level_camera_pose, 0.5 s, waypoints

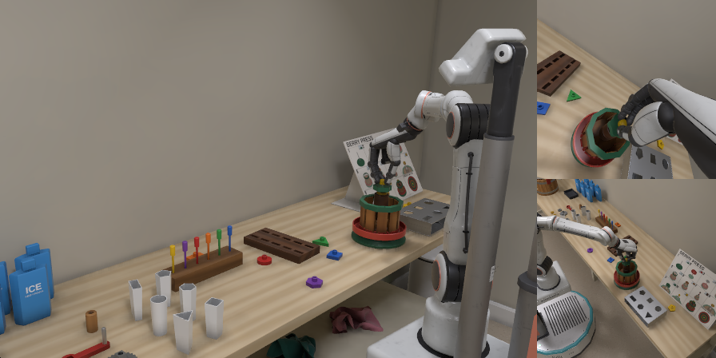R 392 516 1735, 1 100 0, -65 0 76, 9, tips 21 50 177, 34 81 178, 9 79 177, -14 59 85, -30 57 77. Base. Camera 734, 1 29 96, 100 -2 0
R598629684501600500435500576009t500500500i500500500m500500500r500500500l500500500 B500500500

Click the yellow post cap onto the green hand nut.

R598634683501600500435500576000t503531488i497484494m499487494r500503495l500501497
